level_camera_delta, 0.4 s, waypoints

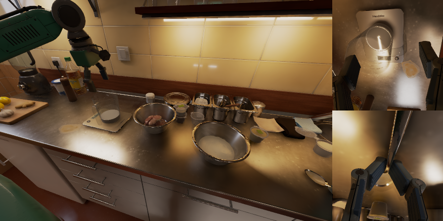R 540 432 197, -15 91 39, -93 0 -36, 7. L -263 185 478, 3 99 17, -16 17 -97, 80. Base. Head 30 33. Camera 448, 0 55 84, 100 0 0

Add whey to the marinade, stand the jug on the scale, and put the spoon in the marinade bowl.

R500489500500500500493 L500500500
